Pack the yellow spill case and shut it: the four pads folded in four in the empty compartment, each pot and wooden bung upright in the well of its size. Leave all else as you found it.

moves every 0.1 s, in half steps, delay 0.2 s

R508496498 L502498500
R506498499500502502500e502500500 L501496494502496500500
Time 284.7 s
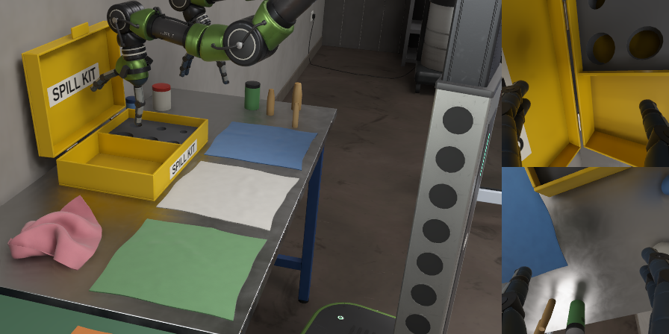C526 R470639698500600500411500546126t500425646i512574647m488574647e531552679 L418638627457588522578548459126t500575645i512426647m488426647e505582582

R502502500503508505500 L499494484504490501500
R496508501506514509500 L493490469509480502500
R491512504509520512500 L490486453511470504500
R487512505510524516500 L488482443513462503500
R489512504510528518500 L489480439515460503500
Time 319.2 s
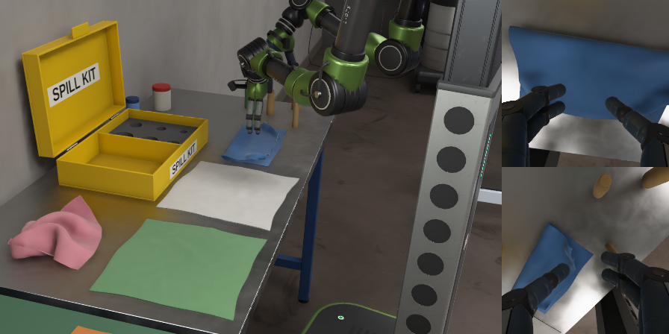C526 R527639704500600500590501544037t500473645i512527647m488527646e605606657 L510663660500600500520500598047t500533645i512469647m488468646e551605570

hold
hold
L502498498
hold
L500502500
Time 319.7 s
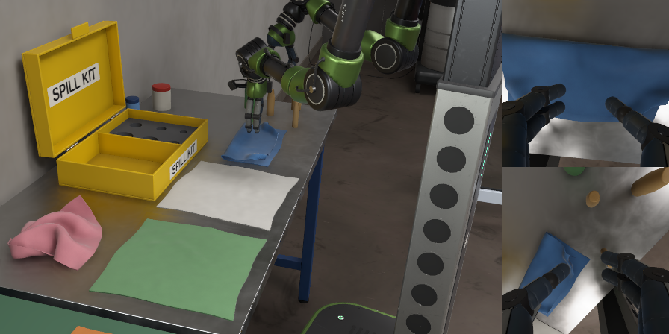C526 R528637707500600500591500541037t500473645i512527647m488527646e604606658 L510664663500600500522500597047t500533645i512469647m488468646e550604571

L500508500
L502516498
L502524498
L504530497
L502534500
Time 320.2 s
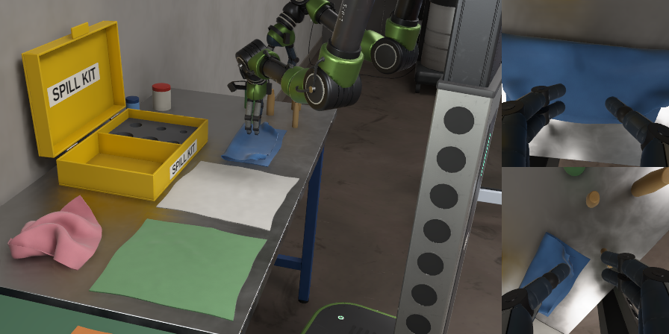C526 R527637707500600500591500541037t500473645i512527647m488527646e604606658 L510666663500600500522500598047t500533645i512469647m488468646e550604571

L502536500
L502536500
L502532500
L502526500
L502518500
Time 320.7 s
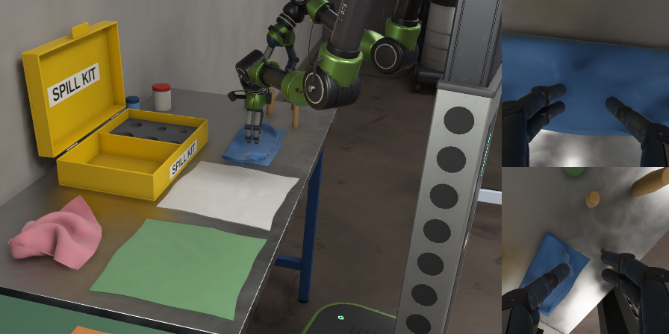C526 R527637707500600500591500541037t500473645i512527647m488527646e604606658 L511674663500600500522500597047t500533645i512469647m488468646e550604572

hold
hold
hold
Lt500496500i500505500m500504500
Lt500495500m500505500
Li500505500
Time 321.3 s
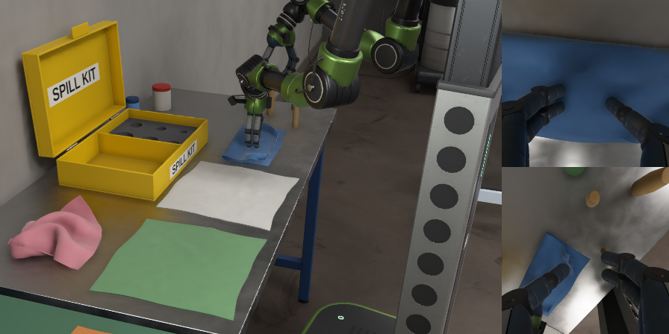C526 R527637707500600500591500541037t500473645i512527647m488527646e604606658 L511676663500600500522500597046t500532645i512469647m488469646e549604573

Lt500495500i500505500m500505500
Lt500495500i500505500m500505500
Li500505500
Lt500495500i500505500m500504500
Lt500495500i500505500m500504500
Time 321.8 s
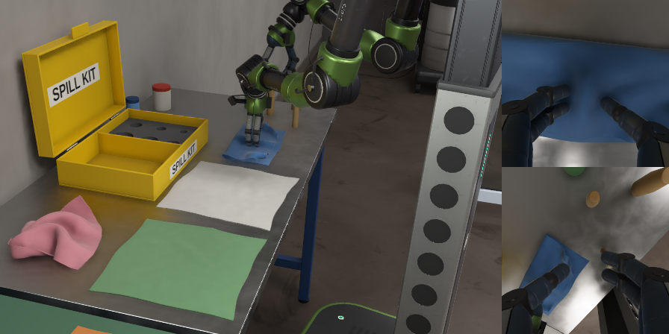C526 R527637707500600500591500541037t500473645i512527647m488527646e604606658 L511676664500600500522500597032t500525645i512476647m488475646e549604573

Li500505500m500504500
Lt500495500i500505500m500504500
Lt500495500i500505500m500504500
Li500505500m500504500
Lt500495500i500505500m500504500
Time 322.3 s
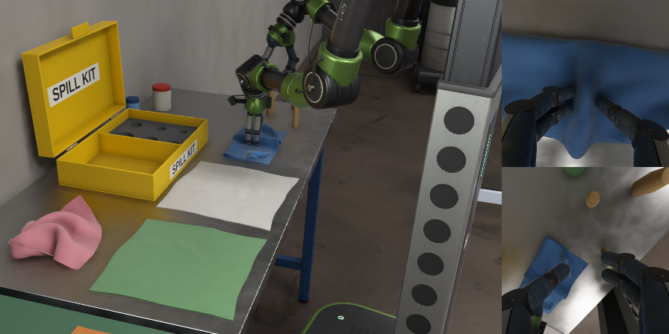C526 R527637707500600500591500541037t500473645i512527647m488527646e604606658 L511676664500600500522500597020t500519645i512482647m488481646e549604573

Lt500495500i500505500m500504500
Li500505500m500504500
Lt500495500i500506500m500504501
Lt500494500m500504501
Lt500499499i500504499m500505500
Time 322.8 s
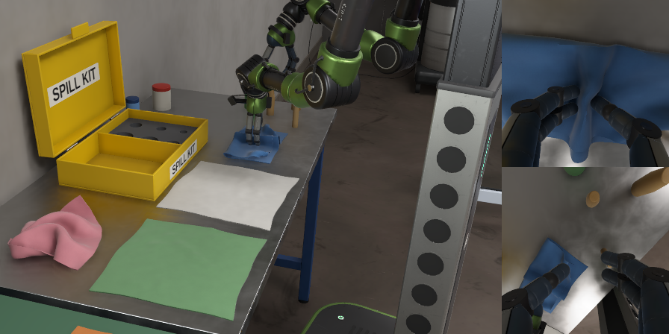C526 R527637707500600500591500541037t500473645i512527647m488527646e604606658 L511676664500600500522500597012t500515646i512485647m488485647e549604573

Li500502499m500507499
Lt500500499m500507499
Lm500507499
Lt500499500m500506500
Lm500507499
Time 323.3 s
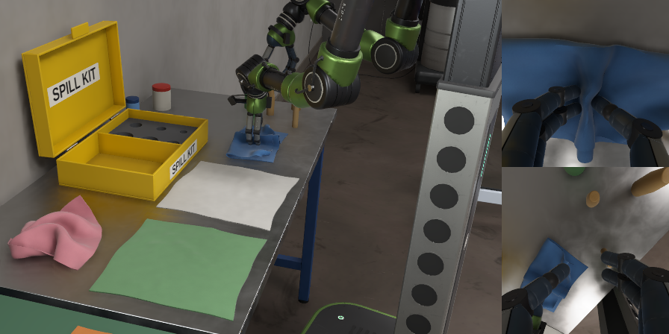C526 R527637707500600500591500541037t500473645i512527647m488527646e604606658 L511676664500600500522500597011t500516646i512486647m488490647e549604573

Lm500504499
Lt500489496i500509497m500509496
Lt500480490i500516493m500515492
Lt500473486i500521490m500520489
hold
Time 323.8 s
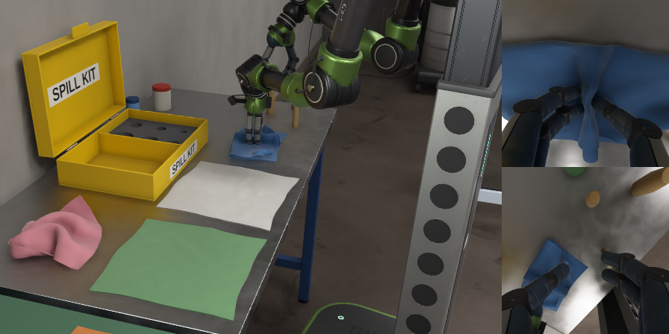C526 R527637707500600500591500541037t500473645i512527647m488527646e604606658 L511676664500600500522500597004t500513645i512490646m488494646e549604573

Lt500478488i500516492
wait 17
L502494498
L502486498
L502472498
L500462498
L500456498
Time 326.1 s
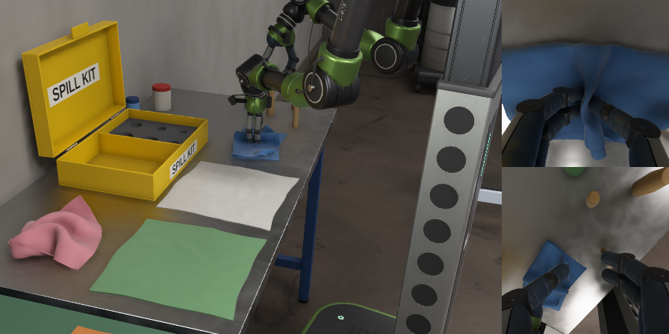C526 R527637707500600500591500541037t500473645i512527647m488527646e604606658 L511674663500600500522500597001t500511644i512492645m488494646e550604572

L500454498
L502454498
L502454498
L502460500
L502468500
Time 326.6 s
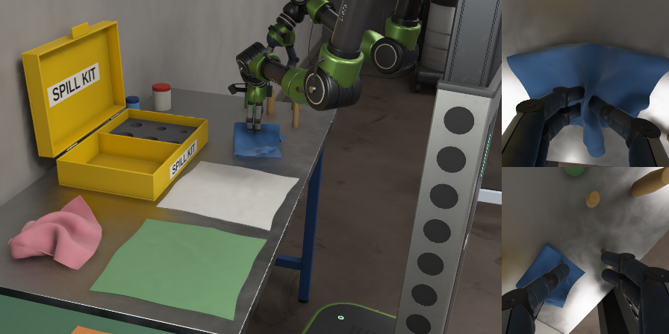C526 R527637707500600500591500541037t500473645i512527647m488527646e604606658 L511664663500600500522500597001t500511644i512492645m488494646e550604571

hold
L500490498
hold
hold
hold
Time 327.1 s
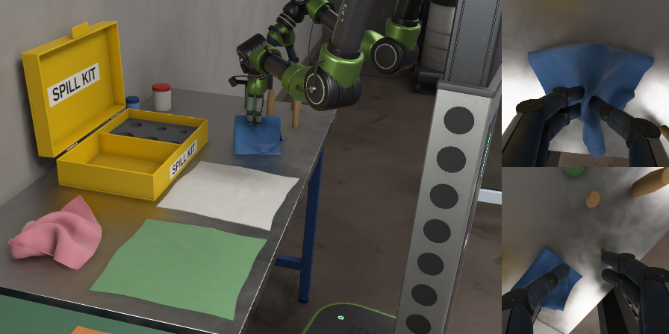C526 R527637707500600500591500541037t500473645i512527647m488527646e604606658 L511661663500600500522500597001t500511644i512492645m488494646e550604571

L502482498
L502462498500500502500
L502436498503500505500
L499416496504500507500
L497404495502504510500
L490400492502508512500
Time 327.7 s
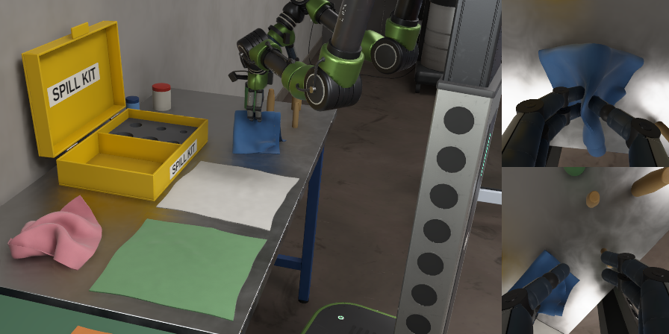C526 R527637707500600500591500541037t500473645i512527647m488527646e604606658 L510654663498600501522500598001t500511644i512492645m488494646e551604571

L478404484502514518500
L466410472502520520500
L453420461501524522500
L444430455501526522500
L436444448501528524500
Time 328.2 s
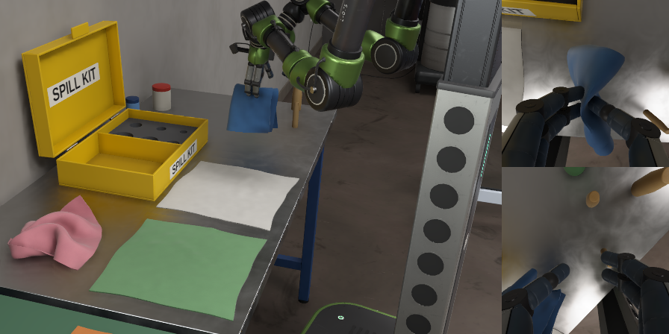C526 R527637707500600500591500541037t500473645i512527647m488527646e604606658 L506635661487599503530501595001t500511644i512492645m488494646e550604571

L430456447499530525500
L427470446497532525500
L425480444493534524500
L425488444489534525500
L423492443489534525500t500479489
